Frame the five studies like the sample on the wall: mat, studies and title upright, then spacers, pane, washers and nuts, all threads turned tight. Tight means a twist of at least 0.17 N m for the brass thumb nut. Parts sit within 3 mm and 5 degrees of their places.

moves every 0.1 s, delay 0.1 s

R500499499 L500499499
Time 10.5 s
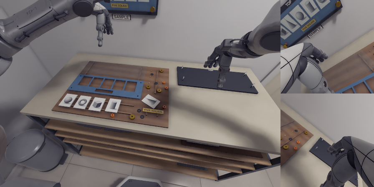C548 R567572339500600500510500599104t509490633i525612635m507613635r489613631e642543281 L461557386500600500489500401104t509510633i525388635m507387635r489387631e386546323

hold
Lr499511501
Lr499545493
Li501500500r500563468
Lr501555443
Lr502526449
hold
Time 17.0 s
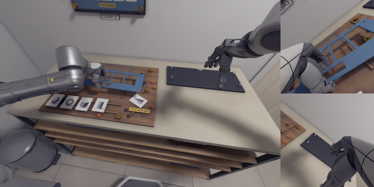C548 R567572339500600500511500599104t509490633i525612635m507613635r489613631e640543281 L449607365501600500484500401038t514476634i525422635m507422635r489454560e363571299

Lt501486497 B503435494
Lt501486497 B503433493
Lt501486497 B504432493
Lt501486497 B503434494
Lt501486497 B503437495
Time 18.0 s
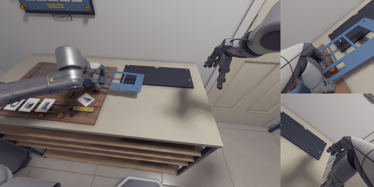C548 R567572339500600500510500599104t509490633i525612635m507613635r489613631e639543281 L448607365500600500484500401038t514476634i525422635m507422635r489454560e362571298

Lt501486497
Lt501486497
Lt501486497
Lt501486497
Lt501486497
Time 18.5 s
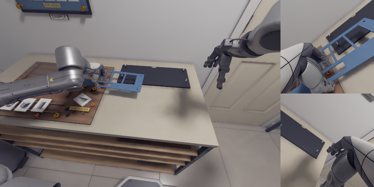C548 R567572339500600500510500599104t509490633i525612635m507613635r489613631e643543281 L448608365501600500484500401038t514476634i525422635m507422635r489454560e366571298

Lt501486497
Lt501486497
Lt501486497
Lt501486497
Lt501486497
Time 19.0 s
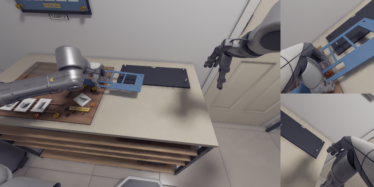C548 R567572339500600500510500599104t509490633i525612635m507613635r489613631e642543281 L448607365500600500484500401038t514476634i525422635m507422635r489454560e365571299

Lt501486497
R504500498 L503499500t501486497
R512501497 L509498502t501486497
R525504496500499500500 L520497505t501486497
R540507495500498500500 L533495510500499500500t501486497
R551509494500497500500 L543494513t501486497
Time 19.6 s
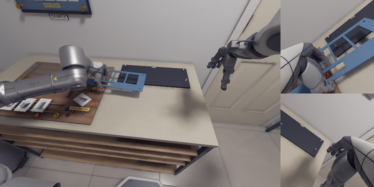C548 R572573338500600499510500600104t509490633i525612635m507613635r489613631e646543275 L453607366501600500484500401038t514476634i525422635m507422635r489454560e369573302

R556510493500497500500 L547493514t501486497
R556510492501497501500 L548494514501499500500t501486497
R556510492501497500500 L548494515t501486497
R554511492500498500500 L547494515501499500500t501486497
R552513493500498500500 L547494515t501486497e547497527
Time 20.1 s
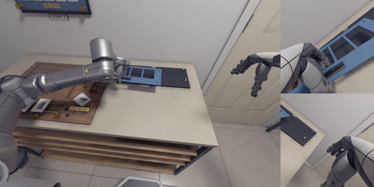C548 R600578335500600500504500600104t509490633i525612635m507613635r489613631e653534242 L476605374500600500485500401038t514476634i525422635m507422635r489454560e391578321

R543515495501498500500 L547494515t501486497
R526516496 L547494515500499500500t501486497
R511513497 L547495515t501486497
R503506498 L547495515501499499500t501486497
L546494515t501486497
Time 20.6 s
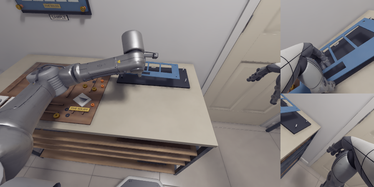C548 R619587333500600500501500600104t509490633i525612635m506613635r489613631e651523229 L502602383500600499487499401038t514476634i525422635m507422635r489454560e416576334

L544494514501499499500t501486497e545490510
L537494512t501486497
R499499499 L526496508t501486497
L514498504t501486497
L504498501t501486497
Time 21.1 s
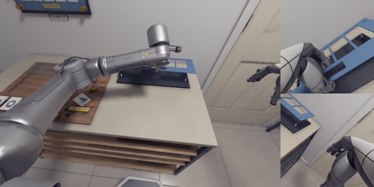C548 R619587333500600500501500600104t509490633i525612635m506613635r489613631e650522228 L523600390500600499488499401038t514476634i525422635m507422635r489454560e437572338

L499498500t501486497
Lt501486497
Lt501486497
Lt501486497
Lt501486497
Lt501486497
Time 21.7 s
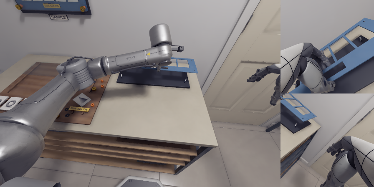C548 R619587333500600500501500600104t509490633i525612635m506613635r489613631e651522228 L525600391501600500488500401038t514476634i525422635m507422635r489454560e439572338

Lt501486497
R498498498 L498498499t501486497
R498497498 Lt501486497
Lt501486497
Lt501486497
Lt501486497
L498499500t501486497
L495504499t501486497
L491510499501499500500t501486497
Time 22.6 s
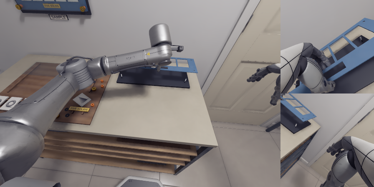C548 R619587333500600500501500600104t509490633i525612635m506613635r489613631e650522228 L524600391500600500488500401038t514476634i525422635m507422635r489454560e438572338

L486519499501499499500t501486497
L483526500501499499500t501486497
L486525499501499499500t501486497
L492519499t501486497
R499499498 L497512499t501486497
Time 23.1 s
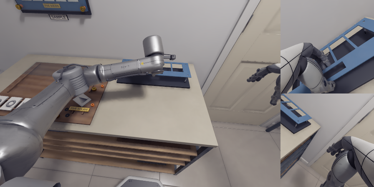C548 R619587333500600500501500600104t509490633i525612635m506613635r489613631e651522228 L518610391501600501490502401038t514476634i525422635m507422635r489454560e432579336

L499506499t501486497
L499504499t501486497e500500500
R499499499 L499505499t501486497
L499504499t501486497
L499504499t501486497
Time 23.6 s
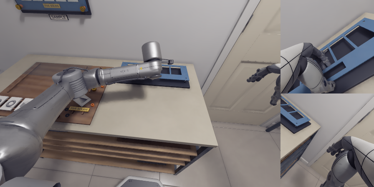C548 R619587333500600500501500600104t509490633i525612635m506613635r489613631e650522228 L518615391502600502490502401038t514476634i525422635m507422635r489454560e431581335

Lt501487497
L499500499t501487497
Lt501486497
Lt501486497
L499499499t501486497
L499503499t501486497
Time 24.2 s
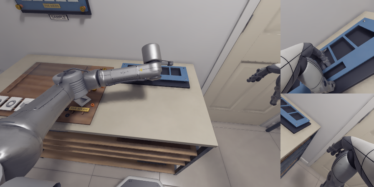C548 R619587333500600500501500600104t509490633i525612635m506613635r489613631e651522228 L518616391502600501490502401038t514476634i525422635m507422635r489454560e431582334

L499509499t501488498i500506499m500506499
L499510499t500495499i500503499m500502499
L499507499t500501500i500499500m500499500
L499504499
Lt500501500m500499500
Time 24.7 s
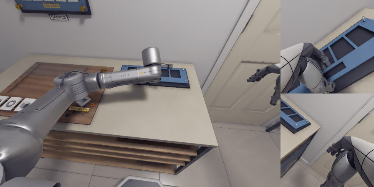C548 R619587333500600500501500600104t509490633i525612635m506613635r489613631e651522228 L518621391501600501490502401041t514478634i526421635m507420635r489454560e431584334

Li500499500m500499500
Lt500502500i500497500m500498500
Lt499506500i500494500m500495500r500501502
Lt499507500i500495500r500501506
Lt499507500
